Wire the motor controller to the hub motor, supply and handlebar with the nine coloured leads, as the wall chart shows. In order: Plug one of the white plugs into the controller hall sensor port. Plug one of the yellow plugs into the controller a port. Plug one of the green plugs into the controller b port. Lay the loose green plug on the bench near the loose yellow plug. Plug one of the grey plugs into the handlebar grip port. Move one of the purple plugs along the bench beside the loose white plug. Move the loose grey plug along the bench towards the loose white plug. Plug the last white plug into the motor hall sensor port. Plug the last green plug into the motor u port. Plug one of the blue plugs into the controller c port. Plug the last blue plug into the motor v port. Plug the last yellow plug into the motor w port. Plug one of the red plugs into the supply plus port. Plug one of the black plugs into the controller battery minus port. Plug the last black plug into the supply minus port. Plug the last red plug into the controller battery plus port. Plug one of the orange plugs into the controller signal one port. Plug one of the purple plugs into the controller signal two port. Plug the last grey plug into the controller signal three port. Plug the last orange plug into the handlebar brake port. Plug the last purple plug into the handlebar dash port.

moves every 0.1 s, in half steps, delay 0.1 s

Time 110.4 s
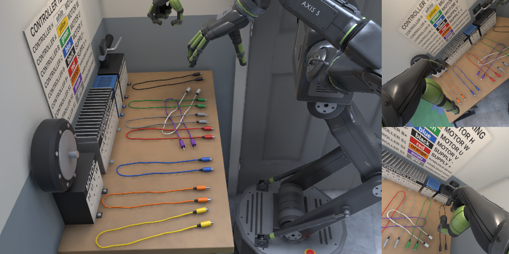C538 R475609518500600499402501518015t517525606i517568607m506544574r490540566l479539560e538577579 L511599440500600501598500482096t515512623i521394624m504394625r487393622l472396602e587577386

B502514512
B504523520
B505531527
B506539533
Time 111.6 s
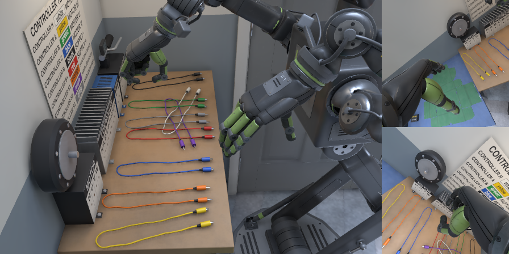C538 R468609421501600500401501485016t517525606i517569607m506544574r490540566l479539560e509576500 L527599359499600501599500515096t515512623i521394624m504394625r487393622l472396602e616577332

B506543537
B506536531
L500496507 B505528524
B504520517
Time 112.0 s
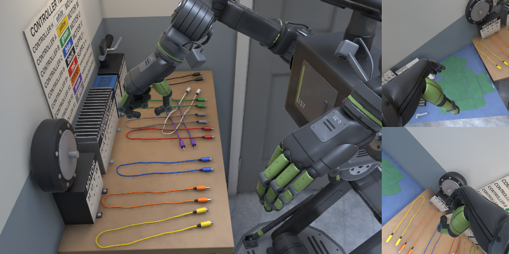C538 R472609393501600500403501476016t517525606i517569607m506544574r490540566l479539560e505577476 L537599336499600501597500524096t515512623i521394624m504394625r487393622l472396602e628577319

B502510509
hold
hold
hold
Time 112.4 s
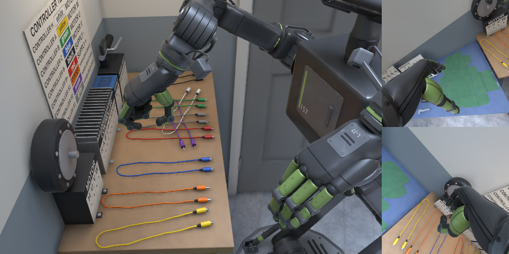C538 R473609389501600499403501474016t517525606i517569607m506544574r490540566l479539560e504577472 L538598334499600501597500526096t515512623i521394624m504394625r487393622l472396602e630576317

hold
hold
hold
hold
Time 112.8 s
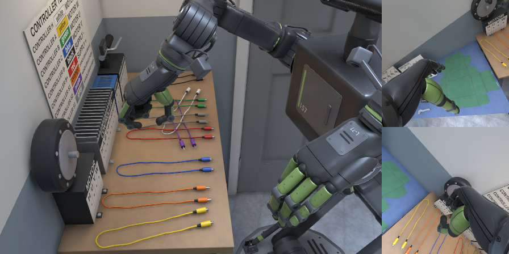C538 R473609388501600500403501474016t517525606i517569607m506544574r490540566l479539560e505577471 L538599333499600501597500526096t515512623i521394624m504394625r487393622l472396602e630577316

hold
hold
hold
R504506525500508500500
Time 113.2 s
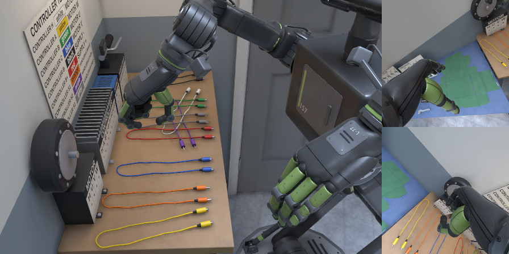C538 R473609389501600500403501474016t517525606i517569607m506544574r490540566l479539560e505577471 L538599334499600501597500526096t515512623i521394624m504394625r487393622l472396602e630577317

R507518549497518500500
R509526580496532499500
R510534603496544499500
R513538617493556500500
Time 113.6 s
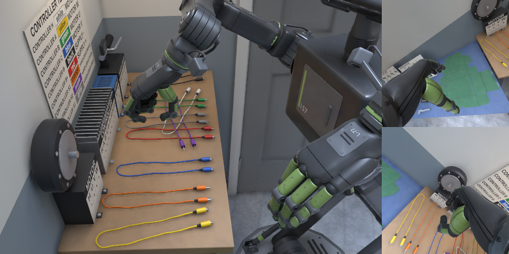C538 R474615404500600497400500496016t517525606i517569607m506544574r490540566l479539560e503577484 L538599334499600501597500526096t515512623i521394624m504394625r487393622l472396602e630577317

R514540618493564500500
R515540614494568501500e516482560
R514538608493570503500e531458549
R513534602495570504500e537454541
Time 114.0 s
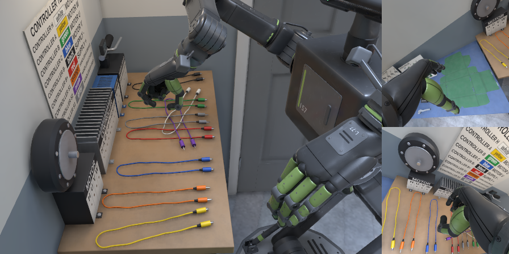C538 R477624428496600491410500544016t517525606i517569607m506544574r490540566l479539560e506574498 L538599334499600501597500526096t515512623i521394624m504394625r487393622l472396602e630577316

R514532598495570504500e534462529
R513532595495570504500e527472524
R511532591495570504500e514488525
R511532589497570505500e504504525
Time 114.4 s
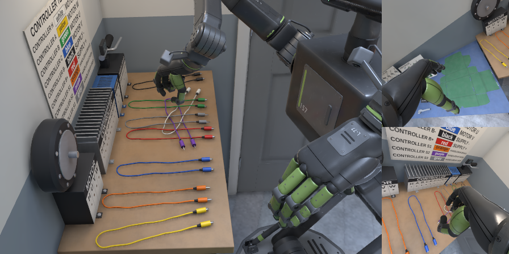C538 R479632448488599491444501583016t517525606i517569607m506544574r490540566l479539560e511568505 L539599334499600501597500526096t515512623i521394624m504394625r487393622l472396602e630577316

R509532587498570506500e501512526
R510530586500570507500e500514527
R511528584500570507500e499516529
R511530581500570507500e500518532
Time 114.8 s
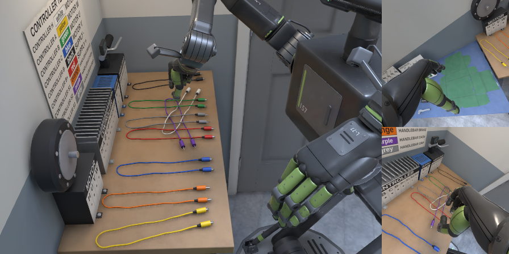C538 R481638466479598498493501600016t517525606i517569607m506544574r490540566l479539560e512571511 L538599334499600501597500526096t515512623i521394624m504394625r487393622l472396602e630577316

R509530580500570507500e501520533
R508530582503568507500e502522536
R508530582503568507500e504524540
R508530582504568508500e505526541
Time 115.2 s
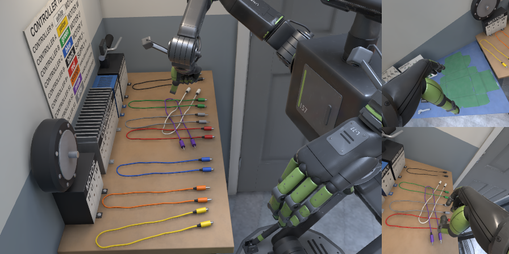C538 R483645484476597510543501590016t517525606i517569607m506544574r490540566l479539560e512576519 L538599334499600501597500526096t515512623i521394624m504394625r487393622l472396602e630577316

R510530583505568506500
R509532585505570506500
R507534586507570505500
R506534588505568503500
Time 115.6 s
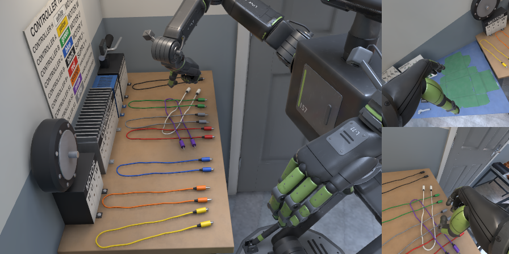C538 R485653503482595526582500557016t517525606i517569607m506544574r490540566l479539560e515583529 L538599334499600501597500526096t515512623i521394624m504394625r487393622l472396602e630577316

R508534592506568502500
R508536596508568503500
R509540602509568501500e528558554
R506544605507566500500e529574555
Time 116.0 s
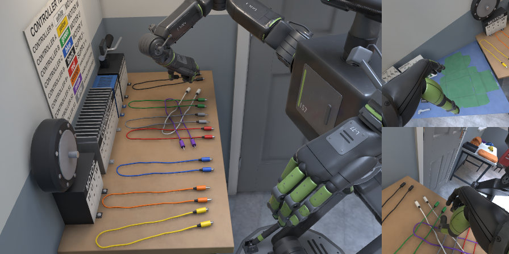C538 R487661524497593536600500508016t517525606i517569607m506544574r490540566l479539560e520594541 L538599334499600501597500526096t515512623i521394624m504394625r487393622l472396602e630578316

R506554605507564500500e528568544
R506568592507556500500e516554526
R503580571507546500500e500550510
R503574541504530501500e493536500
